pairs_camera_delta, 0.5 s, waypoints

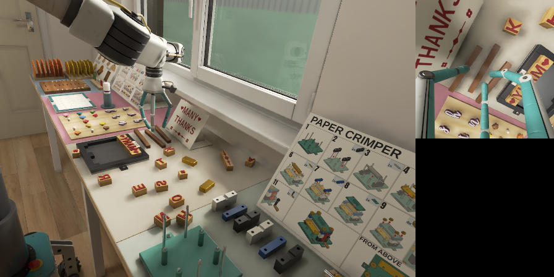R -214 -44 1041, -10 90 43, -80 19 -58, 41, tips 0 -45 200, 16 9 199, -15 9 200. Base. Camera 495, 9 -89 -44

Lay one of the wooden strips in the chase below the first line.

position x=+6 y=+8 z=+7 rotation rx=+0.5 ry=+0.1 rz=-0.5 grip=+2 thumb thumb_x=+0 thumb_y=+7 thumb_z=+0 index index_x=+6 index_y=+4 index_z=+0 middle middle_x=-6 middle_y=+3 middle_z=+0 | base forward=+0 left=+0 turn_left=+0.0
